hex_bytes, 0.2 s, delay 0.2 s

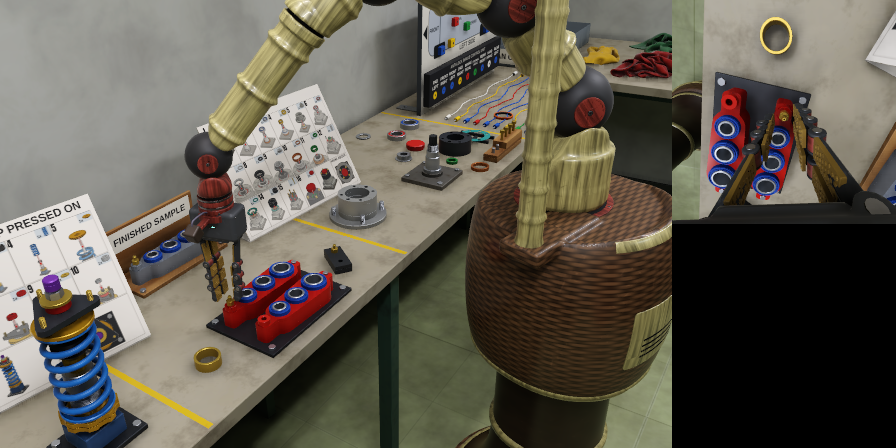R -241 707 1055, 0 100 0, -94 0 34, 26. Base. Camera 799, -2 48 88, 100 5 0

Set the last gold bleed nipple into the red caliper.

8058047FE800800800CC9800800800
